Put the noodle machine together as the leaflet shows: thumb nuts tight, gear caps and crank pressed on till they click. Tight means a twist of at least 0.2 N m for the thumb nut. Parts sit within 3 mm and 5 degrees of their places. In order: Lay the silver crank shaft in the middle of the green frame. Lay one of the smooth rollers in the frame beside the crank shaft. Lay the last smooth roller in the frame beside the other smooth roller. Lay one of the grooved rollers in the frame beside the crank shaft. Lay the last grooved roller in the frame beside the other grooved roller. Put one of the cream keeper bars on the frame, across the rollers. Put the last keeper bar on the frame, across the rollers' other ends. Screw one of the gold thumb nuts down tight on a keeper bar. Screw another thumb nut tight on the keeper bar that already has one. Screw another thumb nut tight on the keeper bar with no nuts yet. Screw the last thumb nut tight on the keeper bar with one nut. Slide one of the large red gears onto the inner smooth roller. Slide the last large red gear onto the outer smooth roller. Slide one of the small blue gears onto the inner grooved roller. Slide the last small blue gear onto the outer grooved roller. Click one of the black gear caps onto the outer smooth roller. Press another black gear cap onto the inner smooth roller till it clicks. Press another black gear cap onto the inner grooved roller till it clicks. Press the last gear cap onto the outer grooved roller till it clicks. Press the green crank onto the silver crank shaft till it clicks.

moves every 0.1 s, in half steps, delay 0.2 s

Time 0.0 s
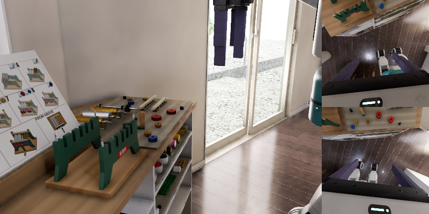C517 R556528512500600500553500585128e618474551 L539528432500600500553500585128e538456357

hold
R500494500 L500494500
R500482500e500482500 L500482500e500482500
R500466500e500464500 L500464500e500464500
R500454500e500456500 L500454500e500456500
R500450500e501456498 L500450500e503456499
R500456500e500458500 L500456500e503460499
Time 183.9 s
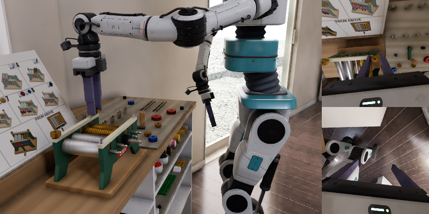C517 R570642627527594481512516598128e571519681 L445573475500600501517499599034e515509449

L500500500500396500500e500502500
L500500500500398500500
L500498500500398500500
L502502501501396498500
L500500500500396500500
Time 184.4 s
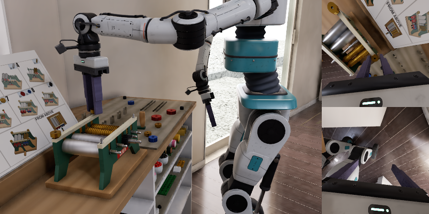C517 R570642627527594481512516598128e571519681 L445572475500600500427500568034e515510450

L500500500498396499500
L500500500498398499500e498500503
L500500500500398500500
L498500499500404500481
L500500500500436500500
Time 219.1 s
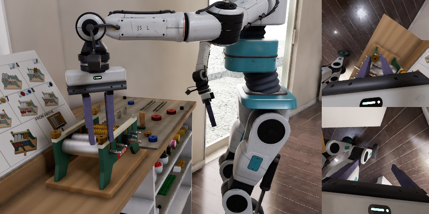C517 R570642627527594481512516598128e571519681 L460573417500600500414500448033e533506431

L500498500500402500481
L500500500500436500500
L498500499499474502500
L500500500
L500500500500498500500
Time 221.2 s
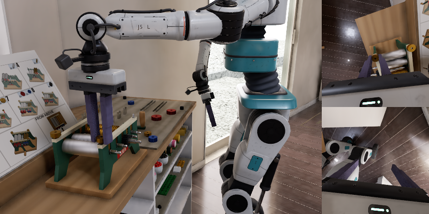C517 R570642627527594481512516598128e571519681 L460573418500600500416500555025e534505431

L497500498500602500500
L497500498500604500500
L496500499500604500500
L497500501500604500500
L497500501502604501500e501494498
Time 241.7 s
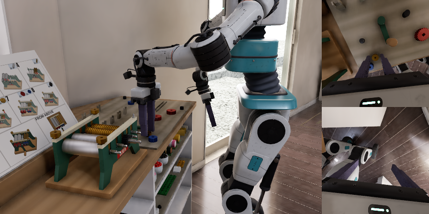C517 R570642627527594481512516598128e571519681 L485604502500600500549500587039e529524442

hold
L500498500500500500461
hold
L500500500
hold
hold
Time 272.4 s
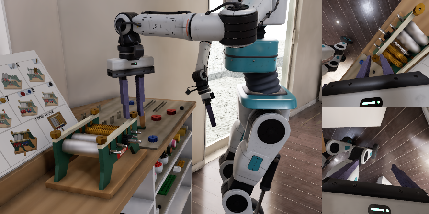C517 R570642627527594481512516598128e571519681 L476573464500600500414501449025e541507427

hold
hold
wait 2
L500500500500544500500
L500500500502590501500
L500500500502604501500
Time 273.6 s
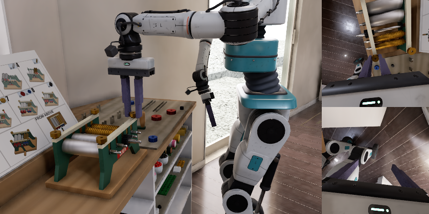C517 R570642627527594481512516598128e571519681 L476573464500600500412500548025e541505427

L500500500500606500500
L499500502502604501500
L499500502502604501500
L500500500500606500500
L500500500500606500500
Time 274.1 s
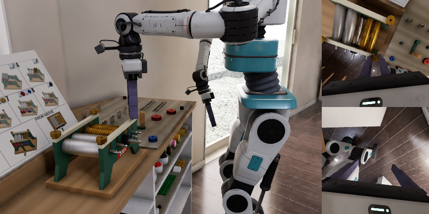C517 R570642627527594481512516598128e571519681 L476573464500600500504500600024e541505426

L500500500500606500500
L500500500500606500500
L500500500500604500500
L500500500500604500500e498492499
L500500500502606501500
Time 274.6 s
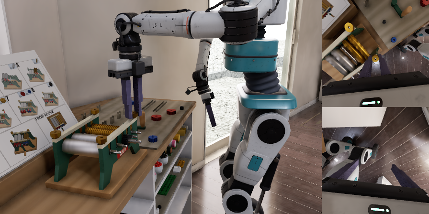C517 R570642627527594481512516598128e571519681 L476573464500600500581500558024e541505427

L500500500502606501500
L500500500500606500500
L500500500500606500500
L500500500502606501500
L500500500502606501500
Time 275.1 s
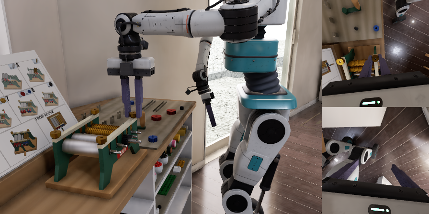C517 R570642627527594481512516598128e571519681 L476573464500600500593500463024e541504426

L500500500502600501500
L499500502500564500500
L499500502500526500500
hold
hold
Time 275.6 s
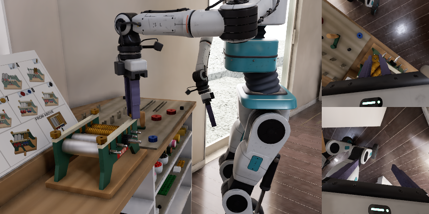C517 R570642627527594481512516598128e571519681 L476573464501600500542500409025e541504426

L500500500500504500510
hold
hold
hold
hold
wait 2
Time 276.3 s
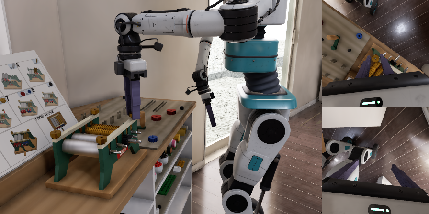C517 R570642627527594481512516598128e571519681 L476573464501600500540500408035e541504426

L500500500
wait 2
L500476500
L501450503500498500518
L508436524503486499500
L517436550504476498500
L526458573502474497500e478498511
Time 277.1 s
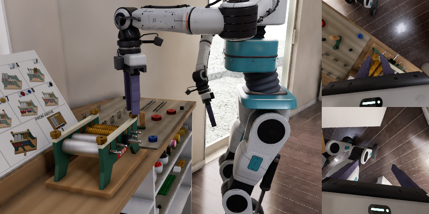C517 R570642627527594481512516598128e571519681 L476568464500600500540500408035e541503426

L532484592503474495500e473504515
L533502597503474495500
L533512597502474497500
L533520597502474497500
L533524595502476497500
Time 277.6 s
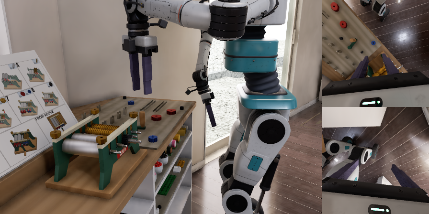C517 R570642627527594481512516598128e571519681 L483559485502600503561501421053e534504430

L531528593501476498500
L531532593501474498500
L530536591500474500500
L529538590498476499500
L530540588498476499500
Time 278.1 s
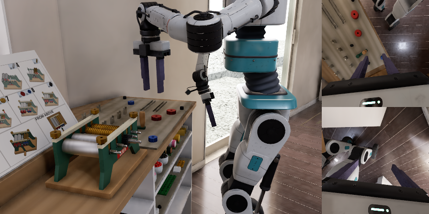C517 R570642627527594481512516598128e571519681 L492566511503600505578501438053e523513442

L530542588499476502500
L528542587499476502500
L528544587497476501500
L528546587497476501500
L528546587499476502500
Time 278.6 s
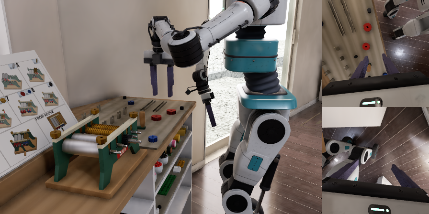C517 R570642627527594481512516598128e571519681 L501577535502600503591500458053e514524461

L528544584499478502500
L527540581498480503500
L521532565499484502500
L516520544500490500500
L508510524502496501500
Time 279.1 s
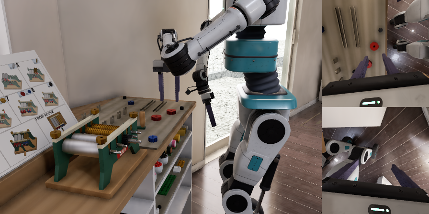C517 R570642627527594481512516598128e571519681 L509589559500600500598500478053e512534485

L502506511502498501500
L501502503
hold
hold
hold
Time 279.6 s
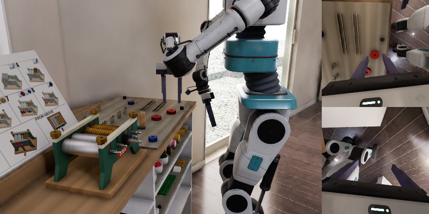C517 R570642627527594481512516598128e571519681 L511593566500600500599500484053e513536491

L498514499
L495530497
L496540495
L497540498
L498534499
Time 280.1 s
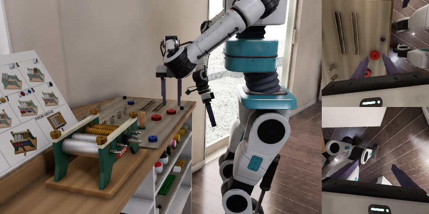C517 R570642627527594481512516598128e571519681 L510597565500600500599500483053e514537491

L500526500
L500514500
hold
hold
L500500500500500500460
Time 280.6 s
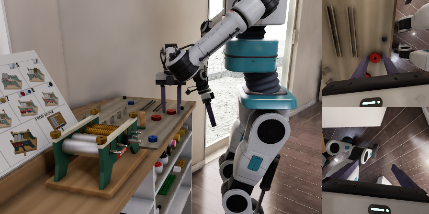C517 R570642627527594481512516598128e571519681 L510604565500600500599500483053e516540490

L500500500500500500460
L500500500500500500460
hold
hold
L500500500500500500461
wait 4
L500472500
L500442500502496501500
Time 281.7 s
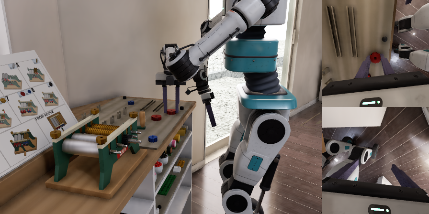C517 R570642627527594481512516598128e571519681 L510604565500600500599500483038e516540490

L497416501506484502500e483476493
L497404498511472502500e475462483
L494400494516468501500e474456468
L495404489521470497500e486468457
L495410487524474492500
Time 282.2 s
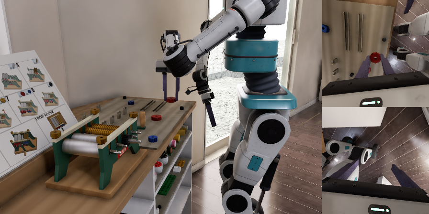C517 R570642627527594481512516598128e571519681 L509587565498600505600502495038e512534488

L494418484526476491500
L496426481527476489500
L496430478528478487500
L494434474528480487500
L493438471528480487500
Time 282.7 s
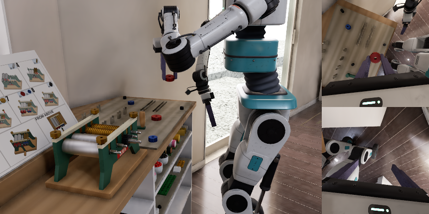C517 R570642627527594481512517598128e571519681 L508561560501595530597492523038e513529470

L494442467529480486500
L491444463528480483500
L492448458526480484500
L493452454526480484500e556500434
L491454448526478484500e565500436
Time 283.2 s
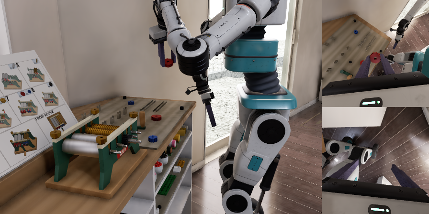C517 R570642627527594481512517598128e571519681 L506546552505585553590473535038e521528454

L492456441524478482500e572490433
L490462436521476483500
L489466430521474483500
L489472427518474483500
L488476424515474486500e585478456
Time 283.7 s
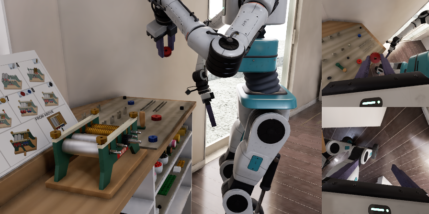C517 R570642627527594481512516598128e571519681 L504533536503569572575450544038e539525435

L487482419513474487500e579508479
L486488413511472488500e574536497
L486496406508470488500
L486504396506466492500
L485512391503462495500
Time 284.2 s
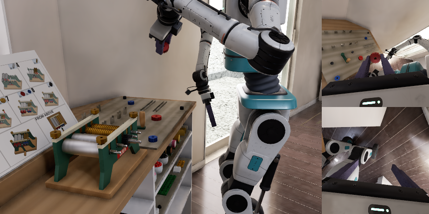C517 R570642627527594481512516598128e571519681 L500527515491557581554434552038e563524425

L486518389499462497500e564534519
L485526391498462499500e561526520
L485532393498464503500e556532528
L484536395497464508500e552538538
L484542399497464512500e549540542
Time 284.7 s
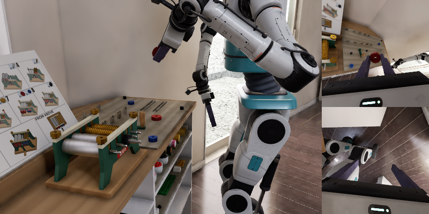C517 R570642627527594481512516598128e571519681 L496530485466556576531431565038e581535431

L484546402497464515500
L486550406496466517500
L485554412498468521500
L484556417499470523500
L483560421500472524500
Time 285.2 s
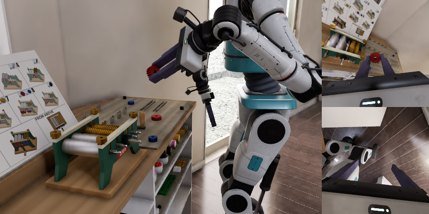C517 R570642627527594481512516598128e571519681 L492541458437551558517435574038e594546443

L483564426501474527500
L483570433504476529500
L482576442509480530500
L479584452513484531500
L477590465516488530500
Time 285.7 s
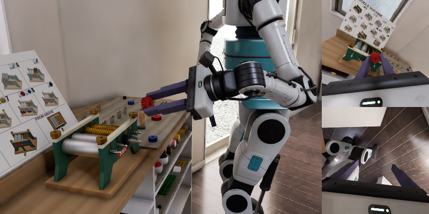C517 R570642627527594481512516598128e571519681 L487558436413530540514437577038e596558461

L479582481516492523500
L483560493513496513500
L491536499507498507500
L496518499505500503500
L497508501
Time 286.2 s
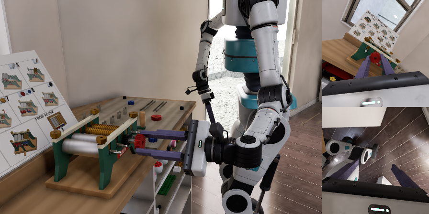C517 R570642627527594481512516598128e571519681 L481580428406502534523431569038e583564469

hold
hold
hold
hold
hold
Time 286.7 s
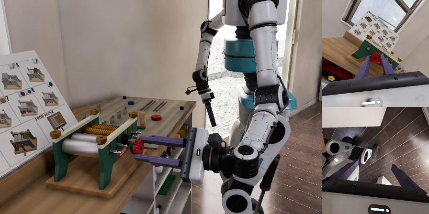C517 R570642627527594481512516598128e571519681 L481583428406500534524430567038e581564468

L493498503
L485498504501498503500
L478500507
L474500509500500500500
L477498509
L481500507
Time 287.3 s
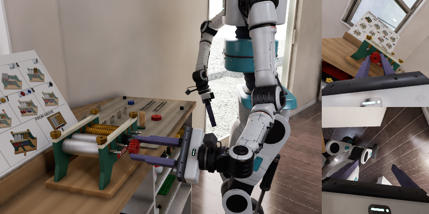C517 R570642627527594481512516598128e571519681 L476582430406499533524430567038e578564469

L484500506
L485498504
L488498504
L491500503507500497500
L496500502541500486500
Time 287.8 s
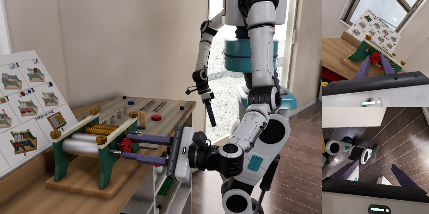C517 R570642627527594481512516598128e571519681 L472582431406500533524430567038e576564469

L496498502578500473500
L496498502596500468500
L496498502600500466500
L494498501600500466500
L494498501597500467500
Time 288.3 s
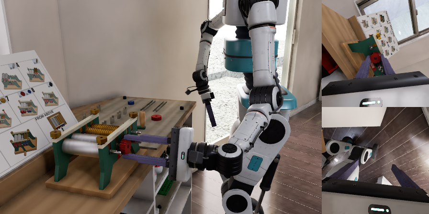C517 R570642627527594481512516598128e571519681 L472582431406500533506401516038e577564469

L494498501599500468500
L496498502587500472500
L499500502516500494500
L502500501441500520500
L500500500408500532500
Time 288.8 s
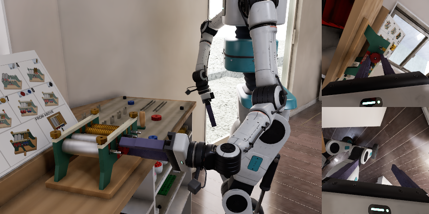C517 R570642627527594481512516598128e571519681 L471582431406500533479423440038e579563467

L500500500409500530500
L497500501443500520500
L494500501
L496498499497500501500
hold
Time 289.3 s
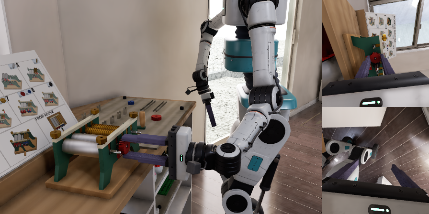C517 R570642627527594481512516598128e571519681 L471582432406499533501400500038e577564469

hold
hold
L496500502
L491500503
L491500503
L493498503
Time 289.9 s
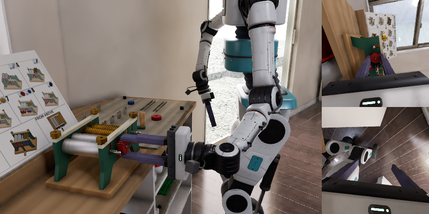C517 R570642627527594481512516598128e571519681 L470582432406500533500400500038e576564469

hold
L497500501500500500510
L497500501500500500508
hold
hold
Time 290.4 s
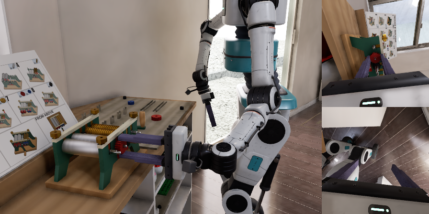C517 R570642627527594481512516598128e571519681 L469582432406500533500400500038e575564469

hold
hold
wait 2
L526500491
L552500484498500499508
L564498483496502488500
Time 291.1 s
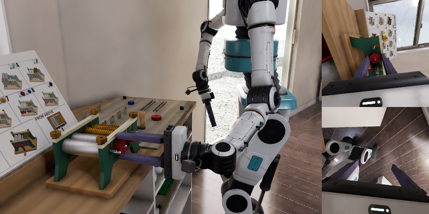C517 R570642627527594481512516598128e571519681 L469582432406500533500400500046e575564469

L563496489495504475500e573484482
L552490501498506467500e573478474
L540484515502510465500
L528480526504512466500
L519476532505514467500
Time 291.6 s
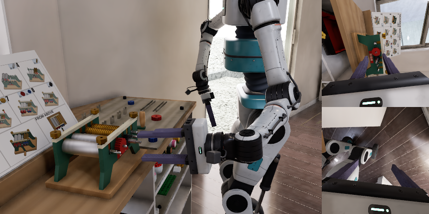C517 R570642627527594481512516598128e571519681 L484581429408517535483401503054e591561465

L515472539508516467500
L510472546508516467500
L507470551507516468500
L504468558509518470500
L501466563509520470500
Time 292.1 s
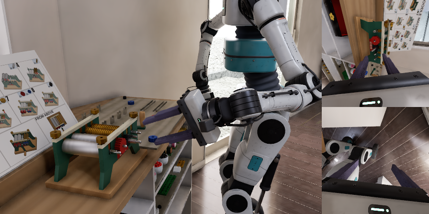C517 R570642627527594481512516598128e571519681 L489575439423543548452412502054e599553454

L497466568507522468500
L497468575506522470500
L496468582505522472500
L493468592502522472500
L492472598499522473500
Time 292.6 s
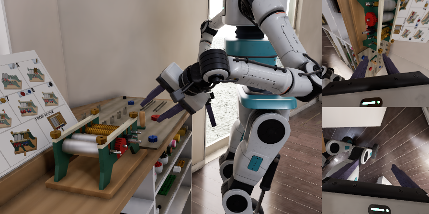C517 R570642627527594481512516598128e571519681 L490566457449559563429430509054e593543440

L492478601495522475500
L493484604492520480500
L492492605487518484500
L493502604485516487500
L494512598480510491500e412472501
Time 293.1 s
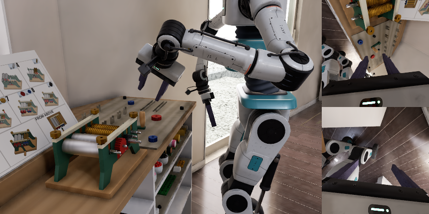C517 R570642627527594481512516598128e571519681 L488559484479571567418450527054e573532429

L495520593476508493500e409512530
L497530594473506496500e407536555
L498538595469502499500e410544569
L503546589467500499500
L507550582464498500500
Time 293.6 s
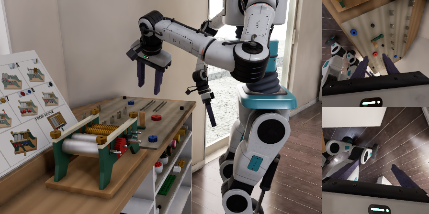C517 R570642627527594481512516598128e571519681 L487564511494586551417467545054e548529433

L509556576464494500500
L511560573464494500500
L515566571466494496500e443512594
L518568566470494494500e448498588
L517556550477496494500e466502571
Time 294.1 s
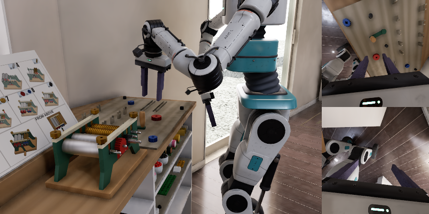C517 R570642627527594481512516598128e571519681 L490581535495599515415488551054e524540465

L513540535487498494500
L507522522496500495500
L505510511
L502504504501500498500
hold
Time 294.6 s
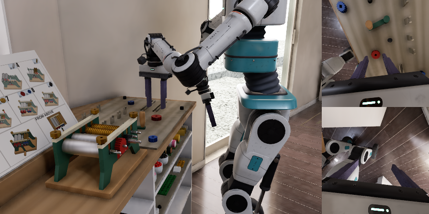C517 R570642627527594481512516598128e571519681 L493592546500600499413500549054e519541477

hold
L499514502
L499530502
L499538502
L499540502
